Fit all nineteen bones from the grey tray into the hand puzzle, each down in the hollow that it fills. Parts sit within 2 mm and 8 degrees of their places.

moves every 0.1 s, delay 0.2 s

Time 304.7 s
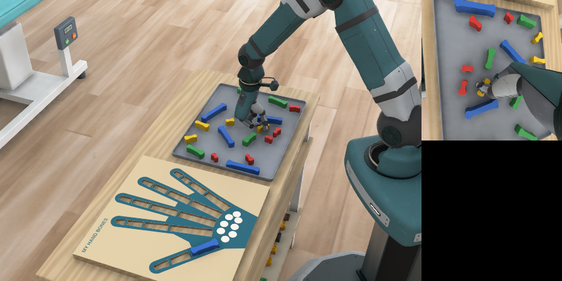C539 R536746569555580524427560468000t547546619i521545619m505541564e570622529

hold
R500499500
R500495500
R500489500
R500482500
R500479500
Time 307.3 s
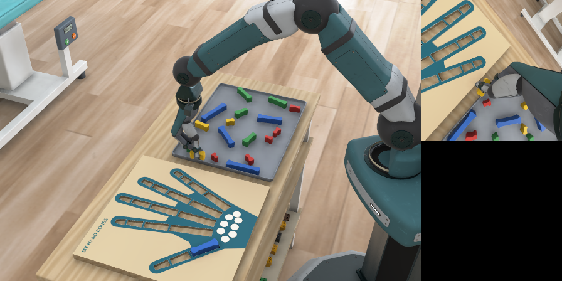C539 R489735523557580479425561527000t547546619i521545620m505541564e554625509

R468505468500516501500
R475504475500512501500
R483503484500508501500
R490503490500505500500
R494502494500503500500
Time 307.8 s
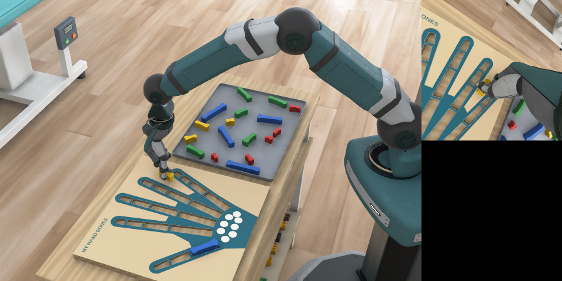C539 R472737505549580464436560547000t547546619i521545620m505541564e544634502

R496502495500502501500
R497503497
R498503499500501500500
R499502499
R500501499
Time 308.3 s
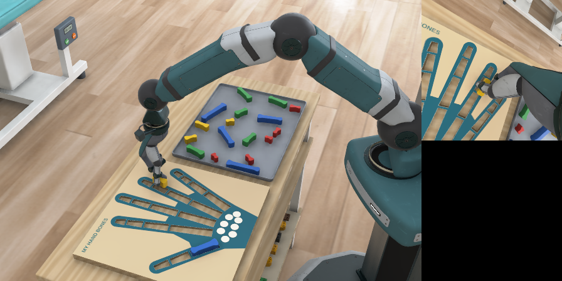C539 R469739502547580462438560550000t547546619i521545620m505541564e542636500

hold
hold
hold
R501501502
R501503504
R500504502
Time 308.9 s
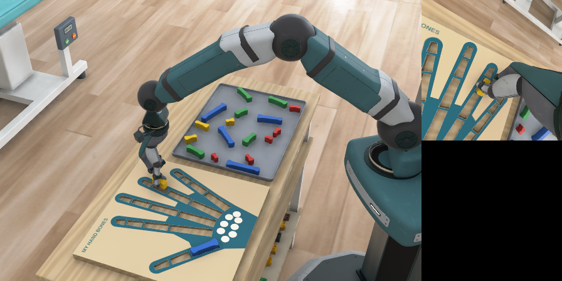C539 R469739501547580462438560550000t547546619i521545620m505541564e542636500

R500503499
R500503498
R500504498
R500504499
R500504500
